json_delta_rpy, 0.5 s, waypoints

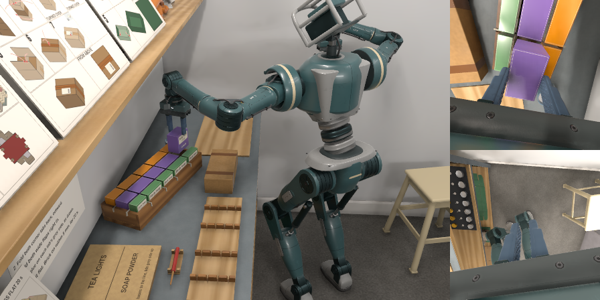R 369 -274 250, 1 -1 -100, -27 -96 1, 15. L 198 596 180, 0 0 -100, 79 62 0, 49. Base. Camera -1243 1093 943, 78 -38 -49, -45 -89 -3

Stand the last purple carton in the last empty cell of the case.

{"right": {"position": {"x": -0.5, "y": -0.2, "z": 0.3}}, "left": {"position": {"x": 0.0, "y": -3.2, "z": -16.7}, "rotation": {"roll": 0.0, "pitch": 0.0, "yaw": 0.1}, "grip": 0.36}, "base": {"forward": -0.4, "left": 0.2, "turn_left": 0.0}}
